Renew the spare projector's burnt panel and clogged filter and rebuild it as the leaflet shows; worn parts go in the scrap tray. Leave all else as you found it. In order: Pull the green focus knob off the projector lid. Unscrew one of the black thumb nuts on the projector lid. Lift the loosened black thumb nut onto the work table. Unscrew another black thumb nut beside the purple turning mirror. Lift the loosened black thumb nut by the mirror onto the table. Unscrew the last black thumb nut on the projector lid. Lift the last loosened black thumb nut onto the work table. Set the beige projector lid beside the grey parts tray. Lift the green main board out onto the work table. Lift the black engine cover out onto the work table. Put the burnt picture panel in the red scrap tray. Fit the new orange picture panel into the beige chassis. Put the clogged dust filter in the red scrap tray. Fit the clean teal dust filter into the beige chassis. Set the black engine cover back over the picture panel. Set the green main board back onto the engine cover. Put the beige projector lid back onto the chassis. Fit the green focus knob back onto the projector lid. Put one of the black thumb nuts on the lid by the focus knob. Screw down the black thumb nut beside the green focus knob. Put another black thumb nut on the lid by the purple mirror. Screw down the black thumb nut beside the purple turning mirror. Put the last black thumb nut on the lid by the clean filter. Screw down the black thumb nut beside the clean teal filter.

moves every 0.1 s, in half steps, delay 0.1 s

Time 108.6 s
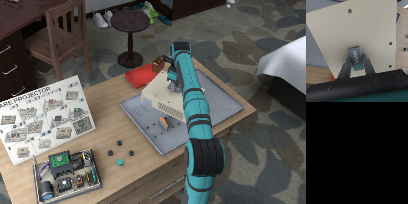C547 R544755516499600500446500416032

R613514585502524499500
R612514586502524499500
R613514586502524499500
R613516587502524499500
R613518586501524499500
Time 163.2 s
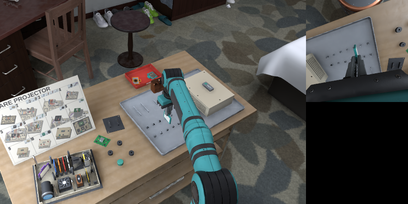C547 R531768481500600500414501449005

R409508394499506502500
R408510395499506502500
R408510397499506502500
R407510399499506502500
R404510399499506502500
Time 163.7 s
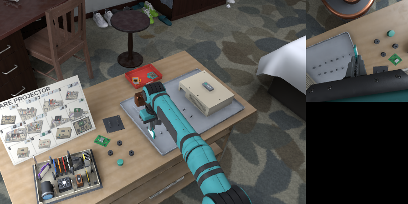C547 R512771459501600500412501453005

R401510404
R398510405499506502500
R395510410499506502500
R391510413499506502500
R388510420499506502500
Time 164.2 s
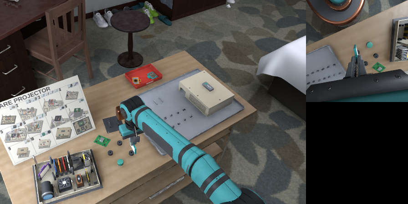C547 R490773439501600501410501457005

R385508424
R382510431499506502500
R379512433497506503500
R380522436497506503500
R388534441497506501500
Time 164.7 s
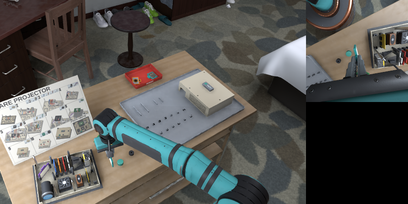C547 R466776423501600501408501461005

R416550456499504502500
R447556472
R477542487
R491522494
hold
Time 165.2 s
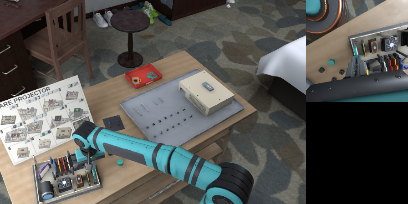C547 R450785414500600500407500463005

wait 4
R502498501
hold
R502500501
hold
hold
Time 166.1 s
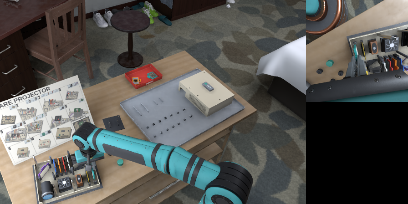C547 R449786414500600500407500463005

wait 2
R502502501
R502506501
R502510501
R503512499
R501512498
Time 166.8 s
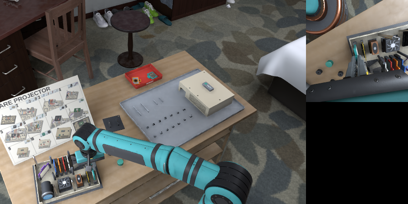C547 R449788415500600500407500463005

R501512498
R501510498
R503510499
R502512501
R502512501
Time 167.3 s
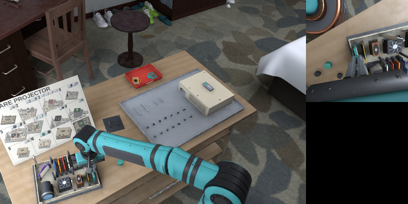C547 R449791415500600500407500463005

R500512500
R500512500
R500512500
R502510501
R502506501
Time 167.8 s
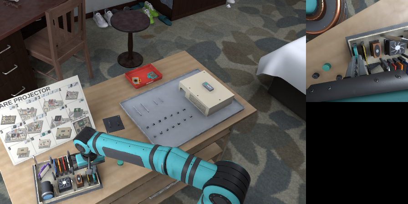C547 R449793415500600500407500463005

hold
hold
R500500500500498500512
hold
hold
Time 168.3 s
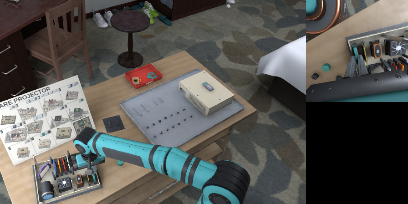C547 R449794415500600500407500463017

R503498499
R503492497
R503464499
R501430503
R505402519
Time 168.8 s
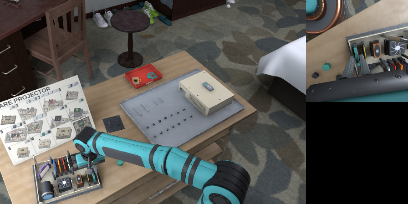C547 R449792415500600500407500462017

R509394542500502500540
R516416578500502500540
R522448606500502500540
R525482626501500498524
R527502633
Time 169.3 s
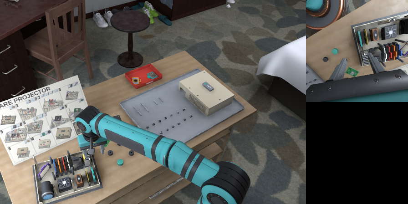C547 R452775428500600499407499463067

R526512635
R526516635502500501500
R526516635
R528518636
R528518636
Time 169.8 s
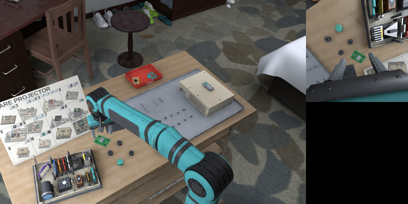C547 R457777457499600499407499463067

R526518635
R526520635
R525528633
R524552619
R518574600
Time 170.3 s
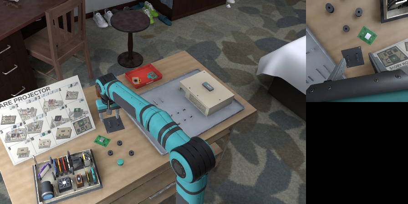C547 R462782485499600499407499463067

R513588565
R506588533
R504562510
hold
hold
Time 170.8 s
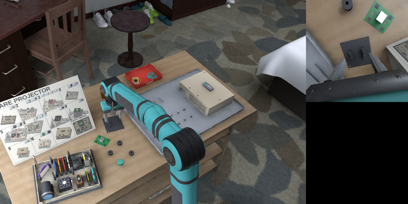C547 R464798497500600500407500463067

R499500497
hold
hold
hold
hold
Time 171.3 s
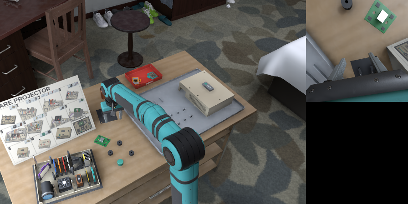C547 R464799497500600500407500463067

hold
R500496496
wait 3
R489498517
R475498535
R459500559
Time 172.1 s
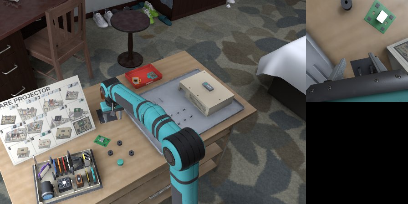C547 R464799497500600500407500463067

R451498569
R454498566
R461496554
R477496532
R488496514
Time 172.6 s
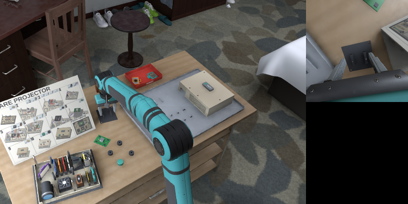C547 R455799510500600500407500463067

hold
hold
hold
R501512498
R501526498
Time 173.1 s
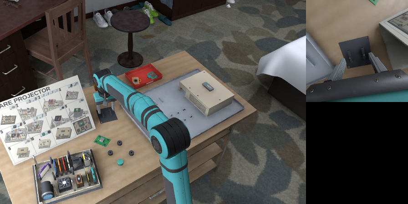C547 R453799512500600500407500463067

R500536500
R500536500
R501524498
R501512498
hold
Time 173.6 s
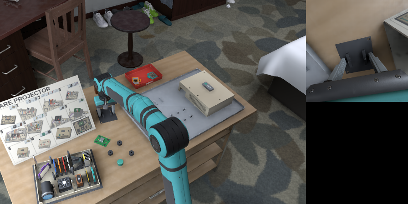C547 R453806512500600500407500463067

hold
R501498496500500500472
hold
hold
R499496497
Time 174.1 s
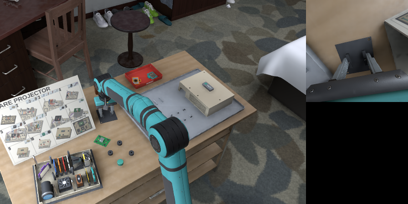C547 R453806512500600500407500463051

hold
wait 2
R501474498
R501448498
R501410498
R501386496
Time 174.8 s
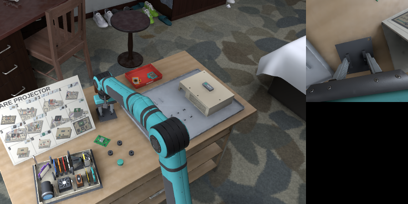C547 R453801512500600500407500463051

R505372487
R509372471
R518390443
R528416414
R536448389
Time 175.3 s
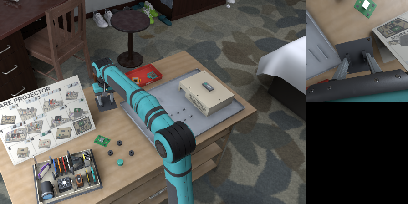C547 R455777507500600500407500463051

R534474376
R522494369
R503504368
R479508369
R458508373
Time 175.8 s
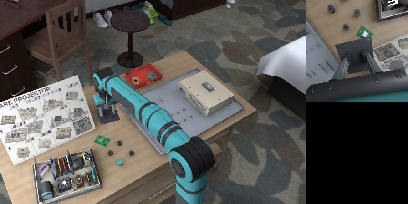C547 R459773481500600500407500463051

R440508379
R427508387
R417508394
R411508400
R406508402
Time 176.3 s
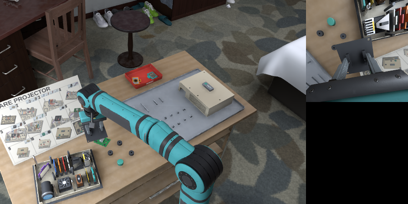C547 R445776456500600500407500463051

R402510405
R401508407
R402510407
R401514409
R406524413
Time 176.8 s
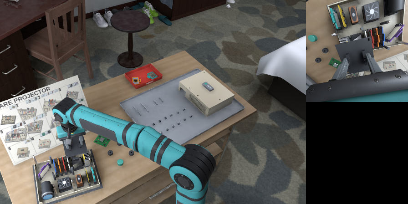C547 R425778437500600500407500463051

R424536431
R448542451
R474532474
R489516489
hold
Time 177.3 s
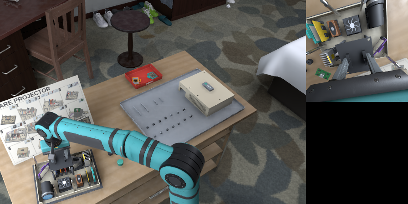C547 R412786425500600500407500463051

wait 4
R502498501
R504498501
hold
hold
R502496501
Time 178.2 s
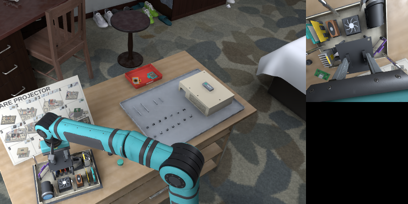C547 R412786425500600500407500463051

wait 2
R501500498
R501504498
R501508498
R502510501
R502512501
R503512499
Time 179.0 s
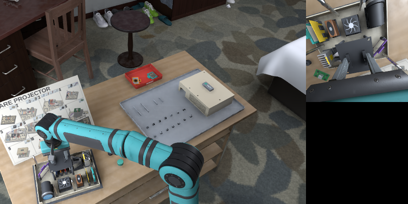C547 R412787425500600500407500463051

R503512499
R502512501
R500510500
hold
hold
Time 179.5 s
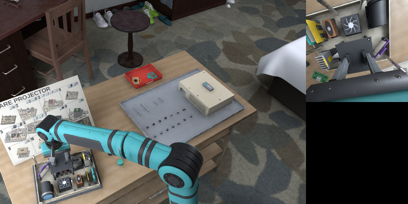C547 R412790425500600500407500463051

hold
R502500501500500500515
hold
hold
hold
R503478499
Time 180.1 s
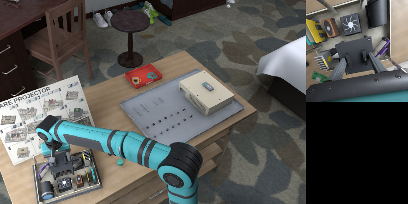C547 R412791425500600500407500463066

R501446498
R510418508500506500500
R525404523500514500500
R546422546500524500464
R563458566500534500500
